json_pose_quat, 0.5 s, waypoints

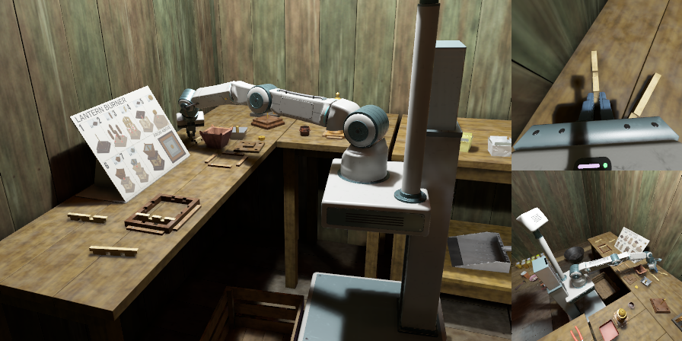R 800 -374 18, 25 -54 -80, -91 -42 0, 10. Base. Camera 39 1432 637, 24 -89 -38, -97 -24 -4
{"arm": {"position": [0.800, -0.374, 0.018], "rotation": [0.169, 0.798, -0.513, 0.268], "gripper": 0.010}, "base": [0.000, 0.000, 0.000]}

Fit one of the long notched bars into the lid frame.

{"arm": {"position": [0.776, -0.343, 0.102], "rotation": [0.173, 0.798, -0.511, 0.269], "gripper": 0.000}, "base": [0.001, 0.000, 0.000]}
